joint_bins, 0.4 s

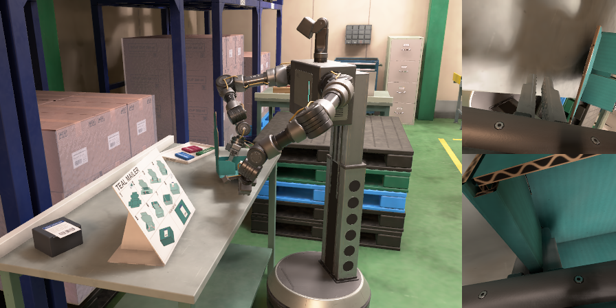R joints 82 23 -122 116 -45 -48 2, 478 -127 876, 45 17 -88, 13 96 25, 9. L joints 79 53 -115 88 -27 32 -58, 508 277 909, 0 -73 -69, -18 -68 71, 9. Torso joints 826. Base. Camera 915 1908 1589, -21 -93 -30, -97 22 -1

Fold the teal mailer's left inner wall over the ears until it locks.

131 120 128 125 113 132 142 1 113 120 140 128 142 136 134 22 128 128 128 128
